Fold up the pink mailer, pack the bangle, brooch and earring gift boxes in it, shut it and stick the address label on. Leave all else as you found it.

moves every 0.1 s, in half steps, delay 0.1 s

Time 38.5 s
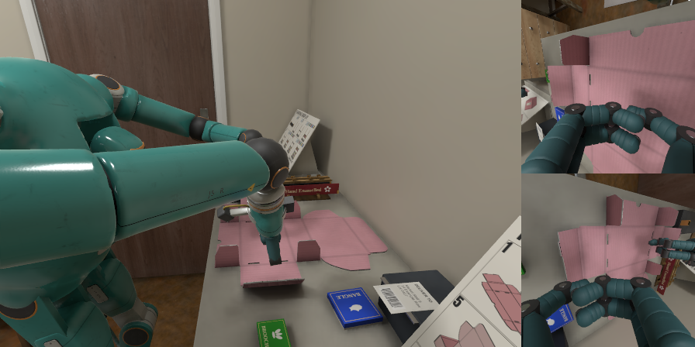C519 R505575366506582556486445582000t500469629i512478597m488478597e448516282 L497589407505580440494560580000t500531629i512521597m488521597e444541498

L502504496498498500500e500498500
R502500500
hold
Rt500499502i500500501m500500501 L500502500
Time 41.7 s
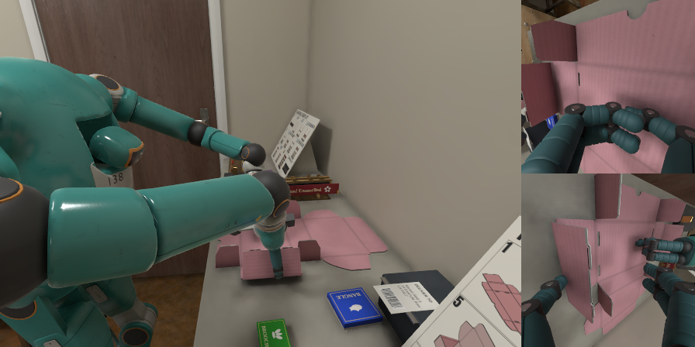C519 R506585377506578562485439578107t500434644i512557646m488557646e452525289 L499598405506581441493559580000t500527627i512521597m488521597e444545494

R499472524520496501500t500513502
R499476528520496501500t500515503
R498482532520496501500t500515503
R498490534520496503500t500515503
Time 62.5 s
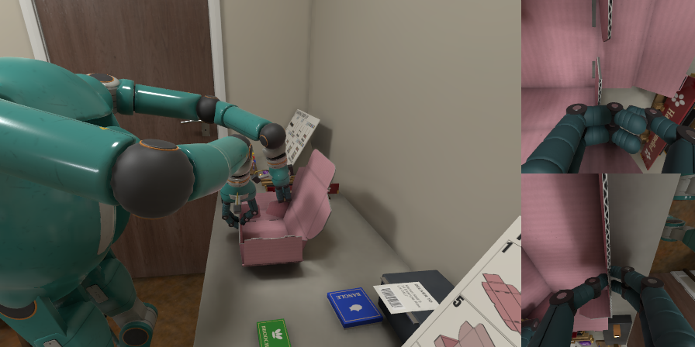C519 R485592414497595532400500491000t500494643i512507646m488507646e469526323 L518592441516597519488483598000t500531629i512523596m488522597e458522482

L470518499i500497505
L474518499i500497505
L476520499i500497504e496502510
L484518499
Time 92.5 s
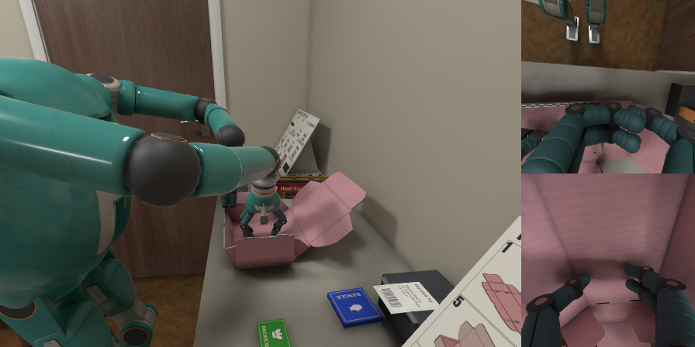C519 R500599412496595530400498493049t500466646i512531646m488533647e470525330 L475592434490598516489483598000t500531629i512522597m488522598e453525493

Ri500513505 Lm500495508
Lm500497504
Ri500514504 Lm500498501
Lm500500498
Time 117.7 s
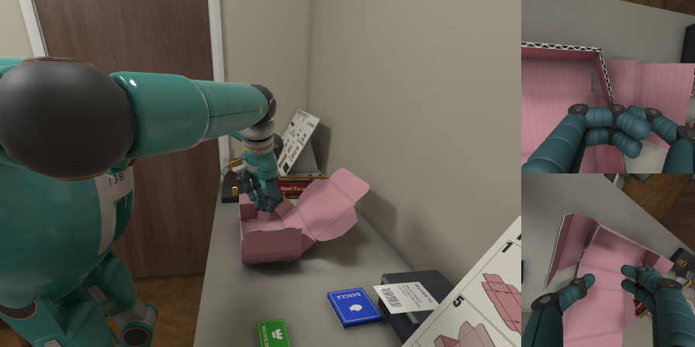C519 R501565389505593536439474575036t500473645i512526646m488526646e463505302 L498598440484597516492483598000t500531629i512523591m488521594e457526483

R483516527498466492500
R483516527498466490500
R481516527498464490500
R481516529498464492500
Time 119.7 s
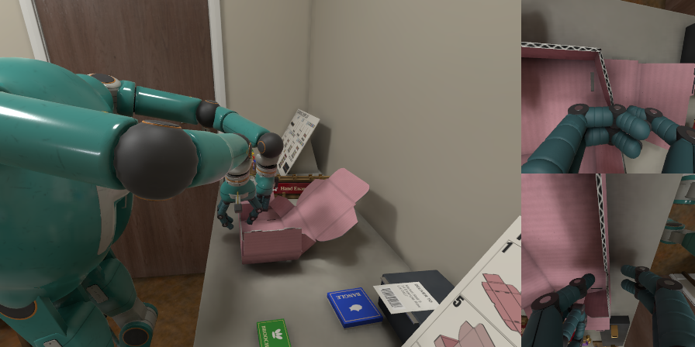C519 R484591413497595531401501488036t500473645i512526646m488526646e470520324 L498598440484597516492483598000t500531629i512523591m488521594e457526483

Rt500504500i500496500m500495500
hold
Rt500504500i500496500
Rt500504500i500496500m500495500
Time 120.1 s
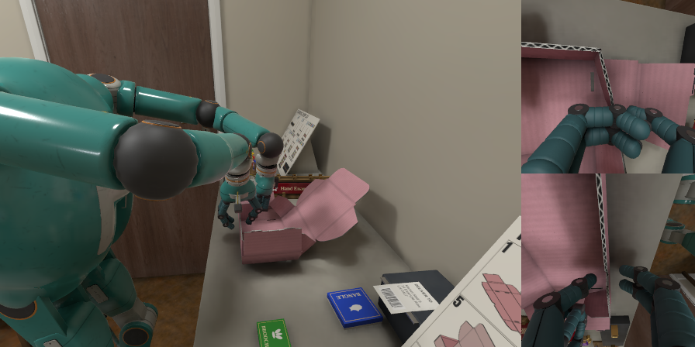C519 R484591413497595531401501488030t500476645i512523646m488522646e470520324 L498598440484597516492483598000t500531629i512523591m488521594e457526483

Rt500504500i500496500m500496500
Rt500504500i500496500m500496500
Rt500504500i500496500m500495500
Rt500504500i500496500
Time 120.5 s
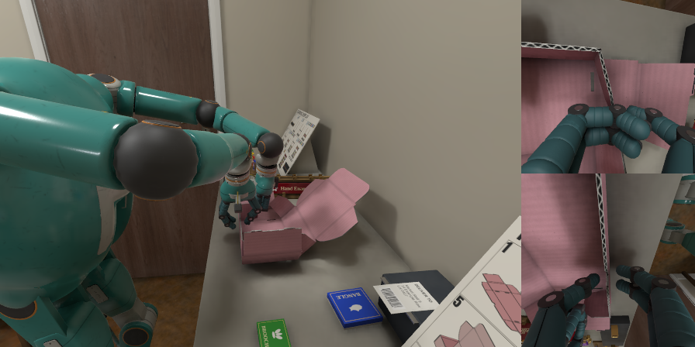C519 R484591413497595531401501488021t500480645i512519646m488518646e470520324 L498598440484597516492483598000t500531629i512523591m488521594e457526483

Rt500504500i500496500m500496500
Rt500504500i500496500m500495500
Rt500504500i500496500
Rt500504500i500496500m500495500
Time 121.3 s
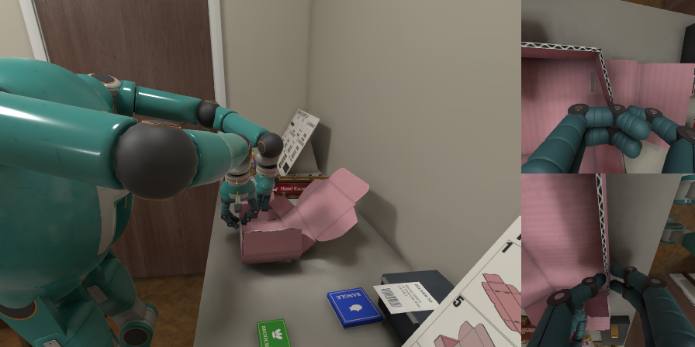C519 R484591413497595531401501488003t500489645i512510646m488508647e470520324 L498598440484597516492483598000t500531629i512523591m488521594e457526483

Rt500502500i500496500
Rt500501500i500499500m500498499
Rt500510495i500492497m500489496
Rt500521488i500484492m500481491
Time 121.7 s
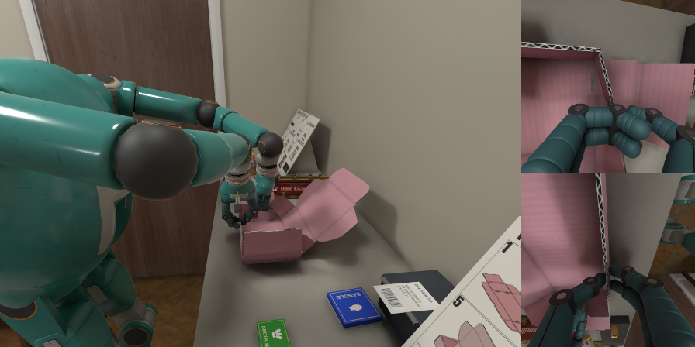C519 R484591413497595531401501488001t500491646i512508647m488508647e470520324 L498598440484597516492483598000t500531629i512523591m488521594e457526483

Rt500528482i500478488m500476487
Ri500479488
Ri500479488m500477487
hold
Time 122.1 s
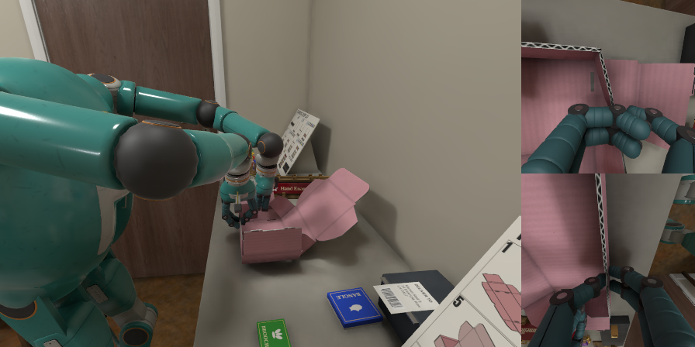C519 R484591413497595531401501488000t500493644i512507646m488506646e470520324 L498598440484597516492483598000t500531629i512523591m488521594e457526483

hold
hold
hold
hold
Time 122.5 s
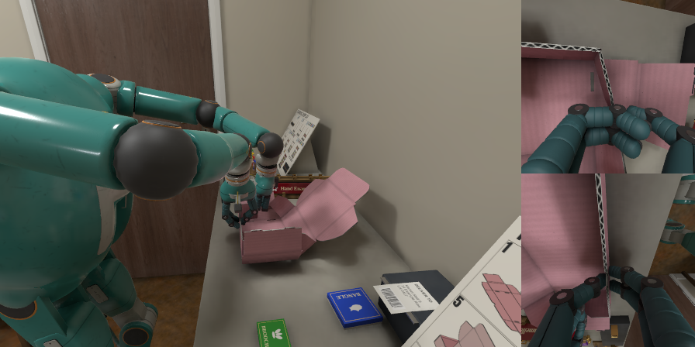C519 R484591413497595531401501488000t500493644i512507646m488506646e470521324 L498598440484597516492483598000t500531629i512523591m488521594e457526483

hold
hold
hold
hold
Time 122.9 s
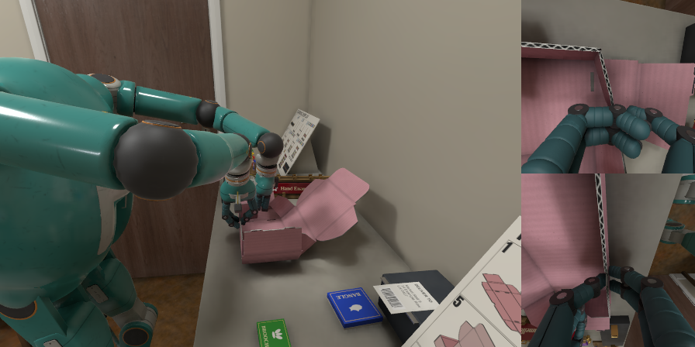C519 R484591413497595531401501488000t500493644i512507646m488506646e470521324 L498598440484597516492483598000t500531629i512523591m488521594e457526483

hold
hold
R502504500
R502508500
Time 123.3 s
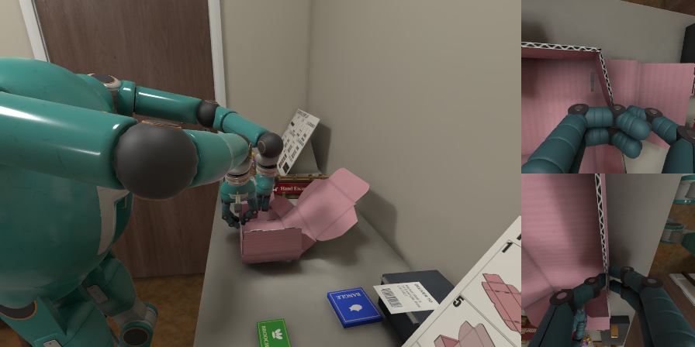C519 R484591413497595531401501488000t500493644i512507646m488506646e470521324 L498598440484597516492483598000t500531629i512523591m488521594e457526483

R502510500
R500512502
R500514502
R500518502
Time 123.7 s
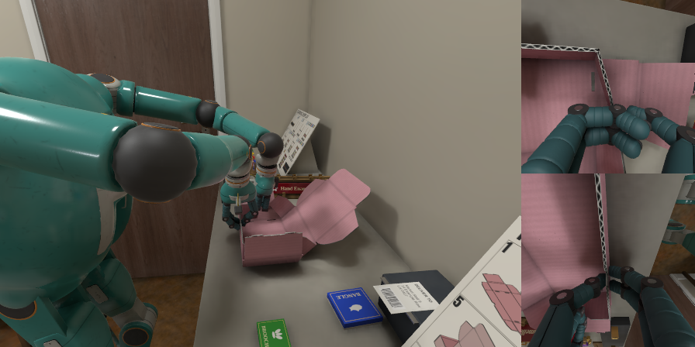C519 R485592413497595531401501488000t500493644i512507646m488506646e470521324 L498598439484597516492483598000t500531629i512523591m488521594e457526483

R500520502
R500520502
hold
hold
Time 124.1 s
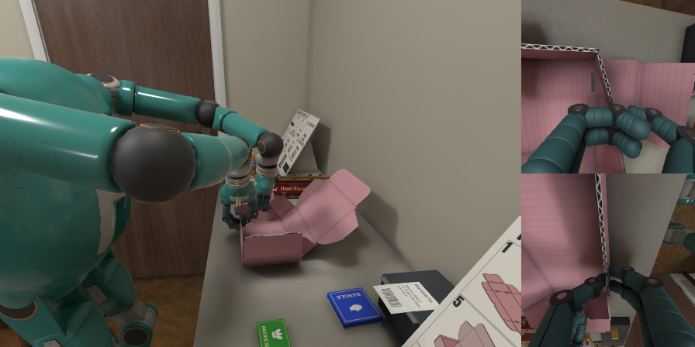C519 R485593413497595531401501488000t500493644i512507645m488506646e470521324 L498598439484597516492483598000t500531629i512523591m488521594e457526482

L496492502
L498474502500500496500
L502462502493502488500
L508458502483504479500
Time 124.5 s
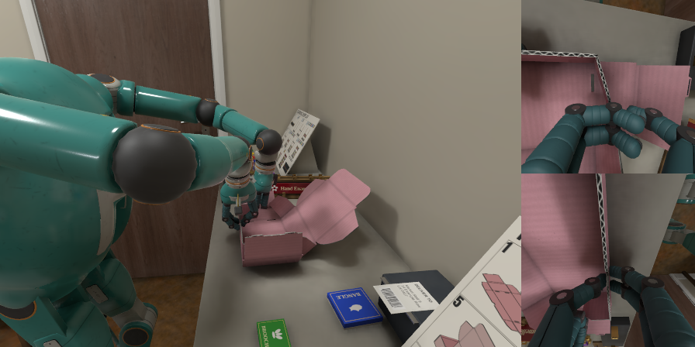C519 R485593413497595531401501488000t500493644i512507645m488507646e470522324 L497595439486598515492484598000t500531629i512521597m488521594e457525484

L510468502479502475500e477478561
L510478502479502475500
L510486502477504475500
L510490502477504475500
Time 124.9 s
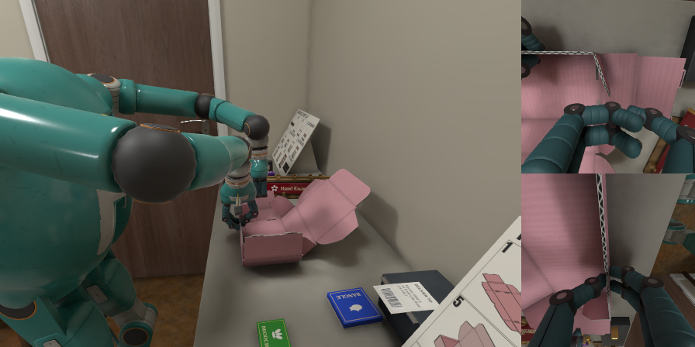C519 R485593413497595531401501488000t500493644i512507645m488507646e470521324 L499588439504600500493500600000t500531629i512521598m488521594e452521496

L510490502477502475500
L510490500477502475500
L510494502479504473500
L512494503479504473500
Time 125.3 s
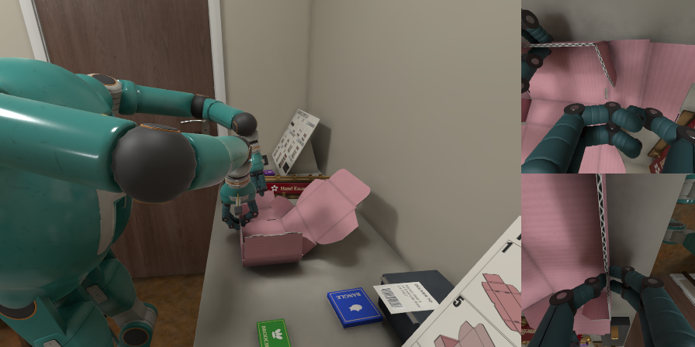C519 R485593413497595531401501488000t500493644i512507645m488507646e470521324 L502586439524596484497518598000t500531629i512521598m488521594e445522507

L512498501477504475500
L516502501477504475500
L524514501479504475500
L530524501481506477500
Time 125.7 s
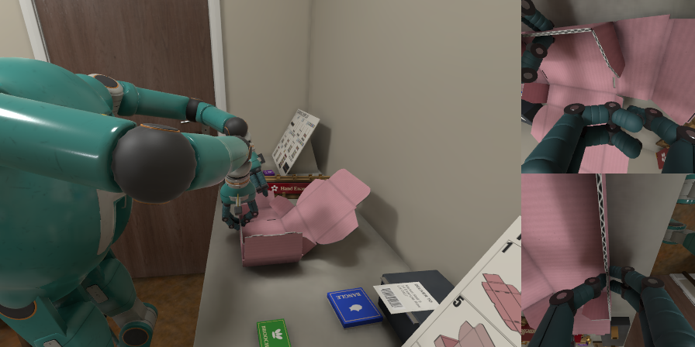C519 R485593413497595531401501488000t500493644i512507645m488507646e470521324 L505585439541585468505533594000t500531629i512521598m488521594e437526515

L528530501487506483500
L524528499491504488500
L513514487
L501498476
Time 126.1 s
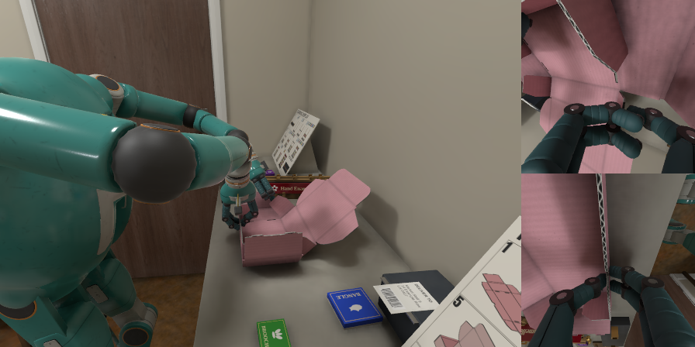C519 R485593413497595531401501488000t500493644i512507645m488507646e470521324 L510590438549577459512540591000t500531629i512521598m488521594e433532517

L498492468
L500494466
L504498464
L508502462
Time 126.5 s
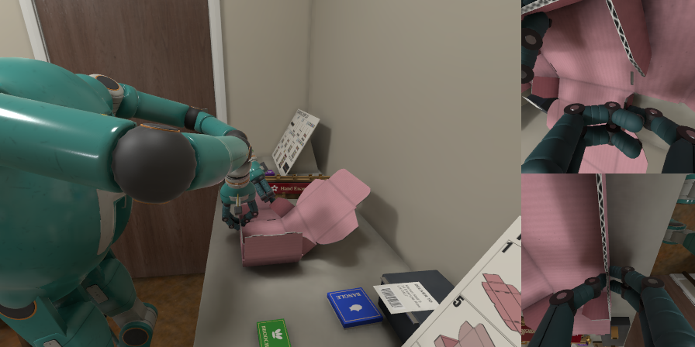C519 R485593413497595531401501488000t500493644i512507645m488507646e470521324 L510588431549577459513541591000t500531629i512521598m488521594e435534514

L512506465
L516510467
L519514471
L523518475
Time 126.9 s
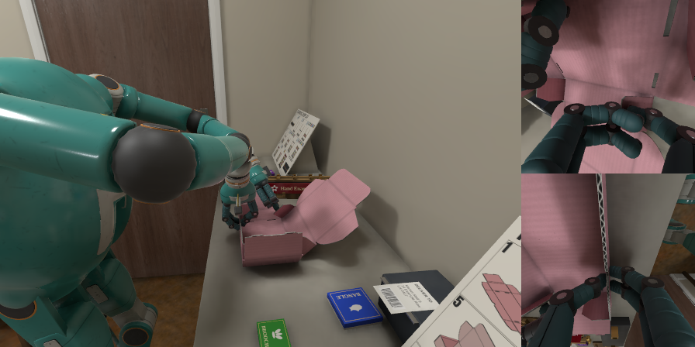C519 R485593413497595531401501488000t500493644i512507645m488507646e470521324 L512590423549577459512541591000t500531629i512521598m488521594e440536508

L525520479
L525522483
L523522489
L518520493
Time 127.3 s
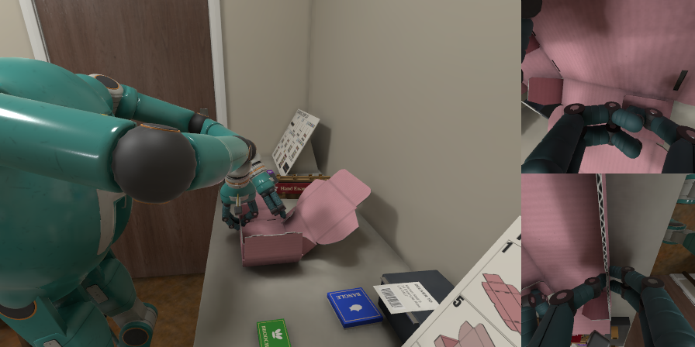C519 R485593413497595531401501488000t500493644i512507645m488507646e470521324 L517594419549577459512540591000t500531629i512521598m488521594e443539502

L514516497
hold
L488490503
L469472511
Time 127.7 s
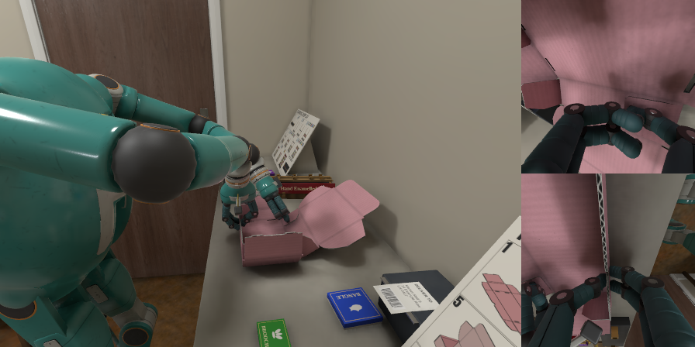C519 R485593413497595531401501488000t500493644i512507645m488507646e470521324 L519596418549577459512540591000t500531629i512521598m488521594e444540499

L461462524
L458464536
L460464542504498502500
L470462543508496506500
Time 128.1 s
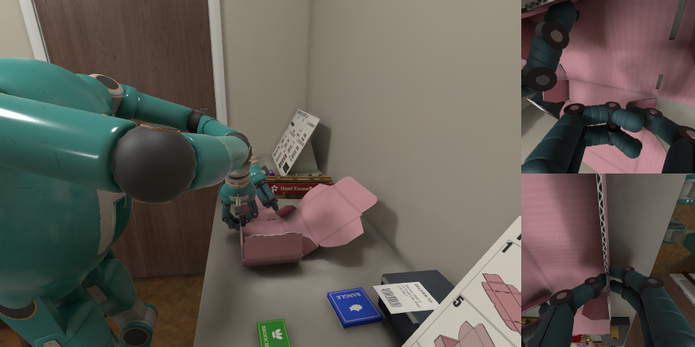C519 R485593413497595531401501488000t500493644i512507645m488507646e470521324 L510588424550577460512540591000t500531629i512521598m488521594e440537507

L498474536515494513500
L523492529523492517500e535458478
L535500524527490519500
L539500524527490519500
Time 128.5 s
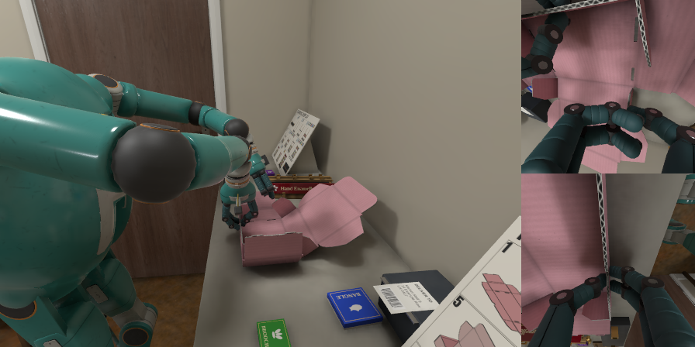C519 R485593413497595531401501488000t500493644i512507645m488507646e470521324 L510583431544586473504528596000t500531629i512521598m488521594e441529509

L539502524527490521500
L537502524527490519500
L537502524527490519500
L537502524527490519500
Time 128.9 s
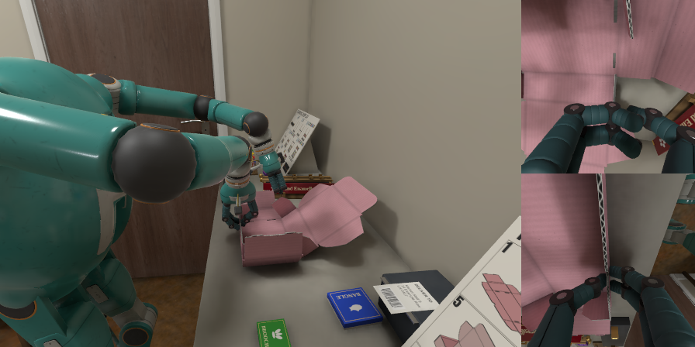C519 R485593413497595531401501488000t500493644i512507645m488507646e470521324 L518583437532595494494508599000t500531629i512521598m488521594e451523499

L539502524527490519500
L537502524527490517500
L529502517521492513500
L519502513514494509500
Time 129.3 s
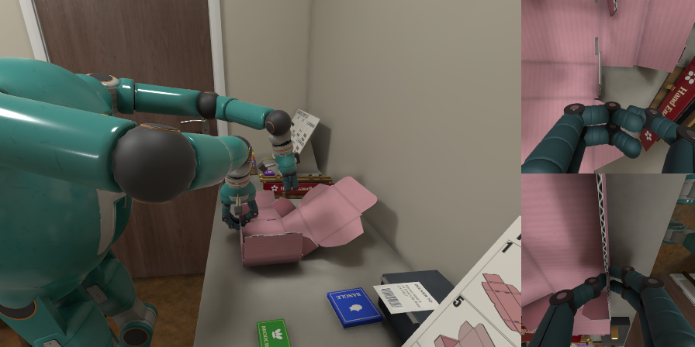C519 R485593413497595531401501488000t500493644i512507645m488507646e470521324 L525583442518597515487488598000t500531629i512521598m488521594e458519484

L512502509508496504500
hold
L502502500
hold
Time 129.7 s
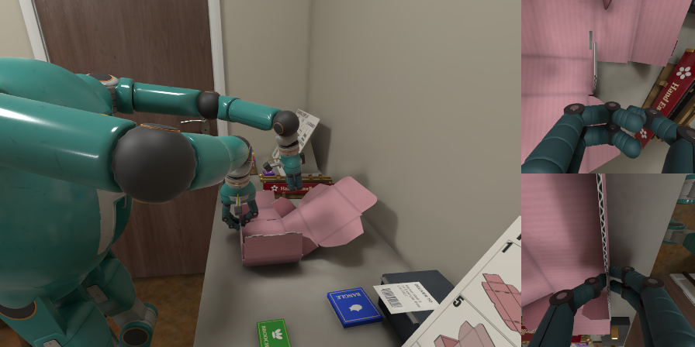C519 R485593413497595531401501488000t500493644i512507645m488507646e470521324 L527583444515597520485482597000t500531629i512521598m488521594e460518477

hold
hold
L504504502
hold
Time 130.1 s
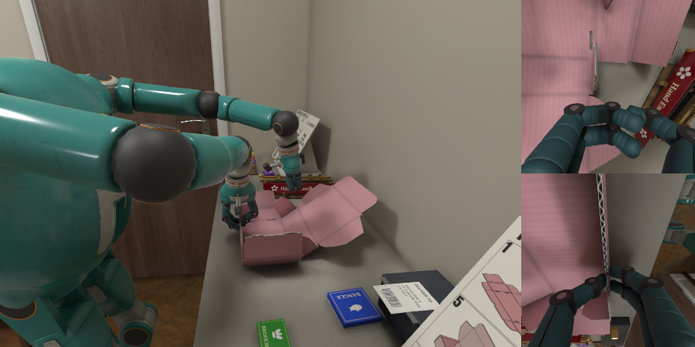C519 R485593413497595531401501488000t500493644i512507645m488507646e470521324 L527583444515597520485482597000t500531629i512521598m488521594e460518478

hold
hold
R498520502 L506520500
L510536502
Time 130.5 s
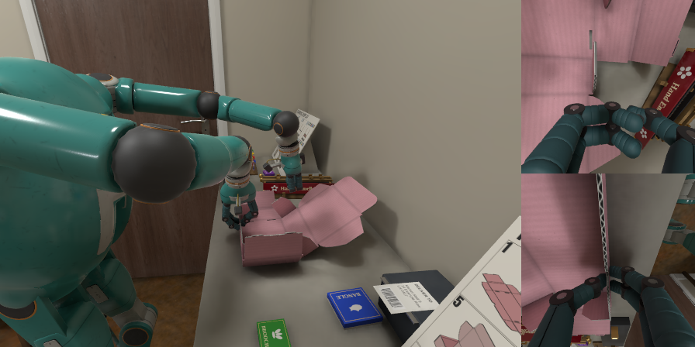C519 R485593413498595531401501488000t500493644i512507645m488507646e470521324 L527584444515597520485482597000t500531629i512521598m488521594e460518477

R496520502498500502500 L510542502500500498500
R496520502 L510538500
R496520502 L506524502500500498500
hold
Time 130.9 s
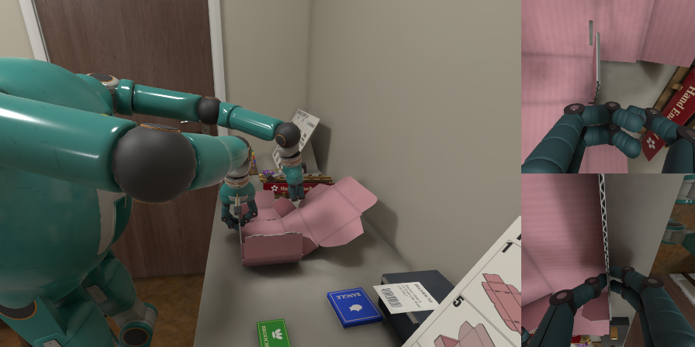C519 R484593413497595531401501488000t500494644i512507645m488507646e470521324 L529592444516597520484482597000t500531629i512521598m488521594e460523475

hold
L502502500
L502500500
L502480500
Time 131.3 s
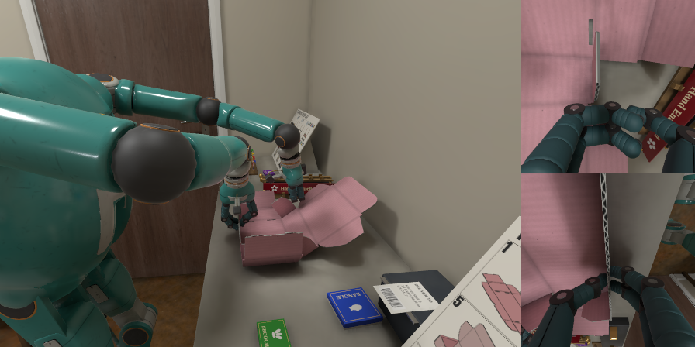C519 R484593413497595531401501488000t500494643i512507645m488507646e470521324 L529592444516597520484482597000t500531629i512521598m488521594e460523475

L500458500498500500500
L488450491486502503500
L475454481474502505500e492478546
L467470474470502507500
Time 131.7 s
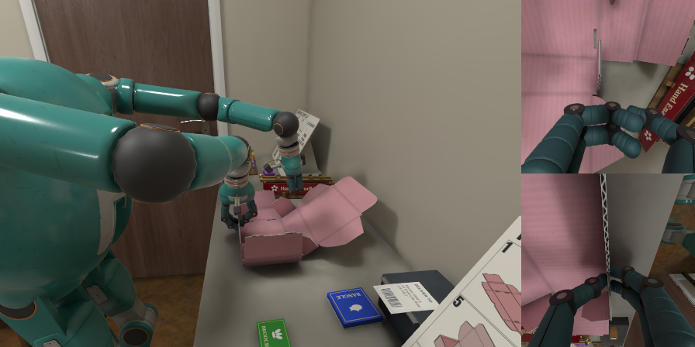C519 R484593413497595531401501488000t500494643i512507645m488507646e470521324 L527583442515598513486489598000t500531629i512521598m488521594e459520478

L465484470466504506500
L463494470464504508500
L463492472466502508500
L465494472466502506500
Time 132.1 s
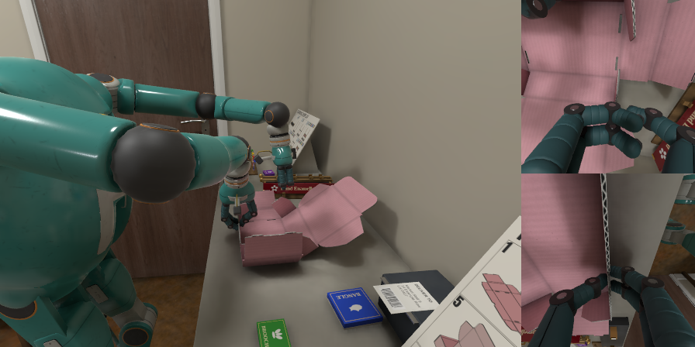C519 R484593413497595531401501488000t500494643i512507645m488507646e470521324 L518579435511599488488513598000t500531629i512521598m488521594e456520489

L465496472466504506500
L465502472464504506500
L467514470464502504500
L469536470464502502500
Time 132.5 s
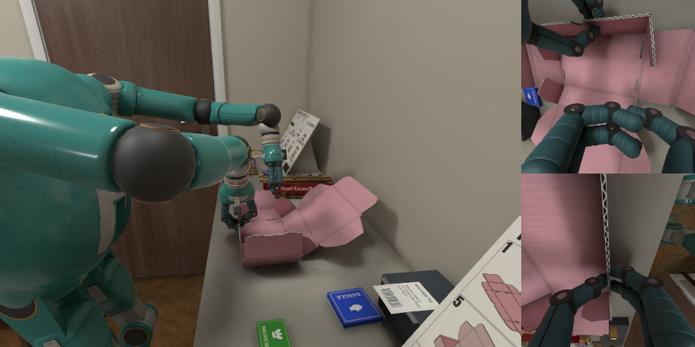C519 R484593413497595531401501488000t500494643i512507645m488507646e470521324 L510579428507592463489538592000t500531629i512521598m488521594e450526497

L475554473466502498500
L481574477470500499500
R500518502 L487586481476500499500e470562501
R500512502 L492576492486500499500
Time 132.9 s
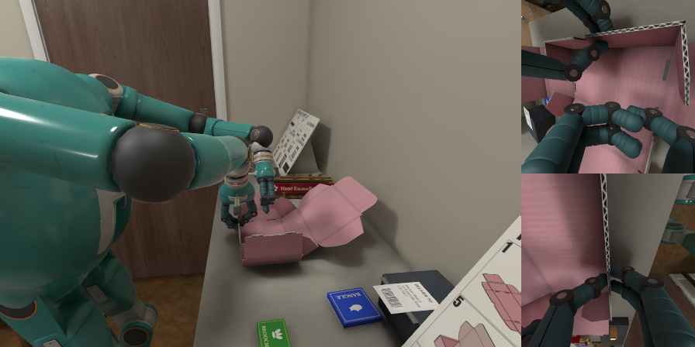C519 R484593413497595531401501488000t500494643i512507645m488507646e470521324 L505591421507581442490558581000t500531629i512521598m488521594e443539501

R500506502 L498552498
R500504502 L500530502
hold
hold
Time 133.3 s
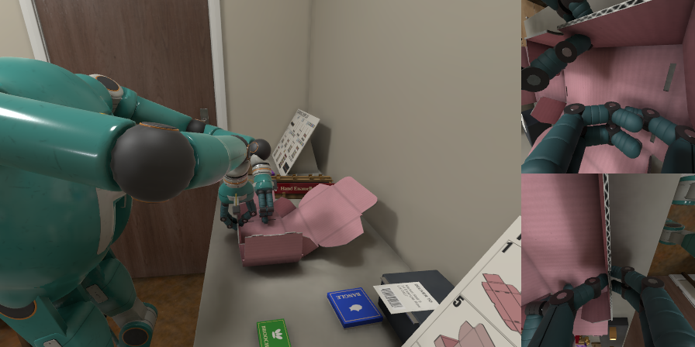C519 R483593413497595531401501488000t500494643i512507646m488507646e470521324 L504598421508580440490560579000t500526626i512521598m488521594e440544501

hold
R502500502t500520489i500484492m500481491
R500498502t500507497i500494498m500493498
Rt500499500i500501500m500501500
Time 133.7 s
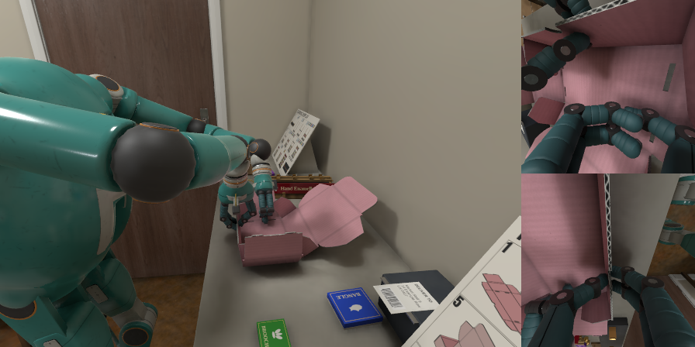C519 R483592413497595531401501488000t500493644i512507646m488508646e470521324 L504598421508580441490559580000t500526626i512521598m488521594e441544500

R502494502t500498500i500502500m500502500
R502476496t500497499i500503499m500502499 L498522498494502500500
R505452488t500496500i500503499m500503499
R511434477500508502500t500487501i500512500m500512499
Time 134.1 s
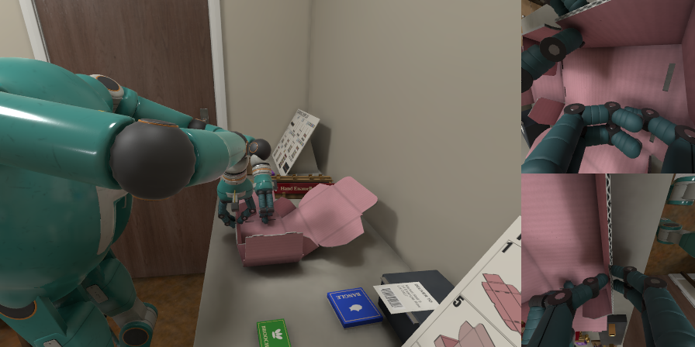C519 R483589412497595530401501488004t500491644i512511646m488512647e470520323 L504598421508580441490559580000t500526626i512521598m488521594e441544500

R516426469502518506500t500484502i500517500m500517499
R520444467502526508500t500486501m500513500
R522466469502532510500i500507500
R523480471502534510500t500496500m500501500
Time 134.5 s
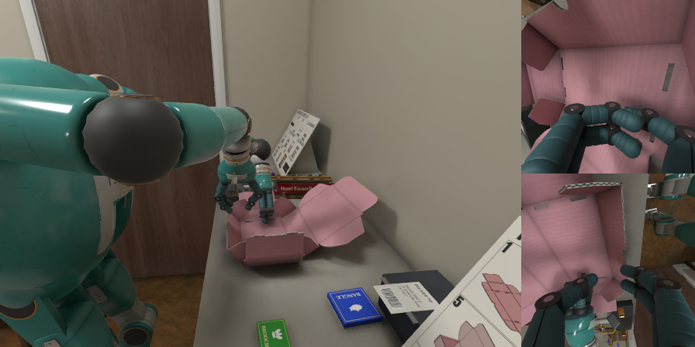C519 R486575406498595532400497503034t500476645i512526646m488526646e469513316 L504598421508580441490559580000t500526626i512521598m488521594e441544500

R523484473502534510500e493484476
R521486475501536512500
R523486475504536510500
R523488475504536510500
